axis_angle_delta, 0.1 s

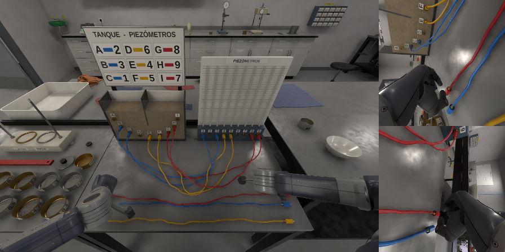R 379 -391 29, -31 -54 -78, 86 -51 0, 6, tips 17 32 106, 18 63 108, 6 43 74, -10 40 66, -21 39 60. L 381 352 27, 5 61 -79, -100 9 1, 4, tips 17 -33 106, 18 -61 108, 6 -43 74, -10 -40 66, -21 -39 60. Base. Head 0 41. Camera 117 0 622, 75 0 -66, 0 -100 0

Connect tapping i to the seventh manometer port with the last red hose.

right position: 0.1 0.0 -0.1; gripper: 0.7; thumb: 0.0 -0.1 0.0; index: 0.0 0.0 0.1; middle: 0.0 0.0 0.0; ring: 0.0 0.0 0.0; little: 0.1 0.0 -0.1
left position: 0.0 0.0 0.0; thumb: 0.0 0.0 0.0; index: 0.0 0.0 0.0; middle: 0.0 0.0 0.0; ring: 0.0 0.0 -0.1; little: 0.0 0.0 0.0
base: 0.0 0.0 0.0
head: -0.2 -0.1
